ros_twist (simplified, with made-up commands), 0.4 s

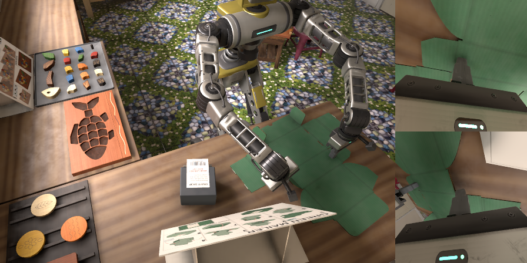R 587 -205 54, -3 50 -87, 6 -86 -50, 0. L 571 59 15, 1 0 -100, 7 -100 0, 0. Base. Camera 854 -690 867, -57 30 -77, 46 89 0

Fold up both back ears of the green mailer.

right_twist: {linear: {x: -0.006, y: 0.104, z: 0.003}, angular: {x: 0.02, y: 0.02, z: -0.01}}
right_gripper: {position: 0.000}
left_twist: {linear: {x: 0.000, y: 0.000, z: 0.000}, angular: {x: 0.00, y: 0.00, z: 0.00}}
left_gripper: {position: 0.000}
cmd_vel: {linear: {x: 0.000, y: 0.000}, angular: {z: 0.000}}
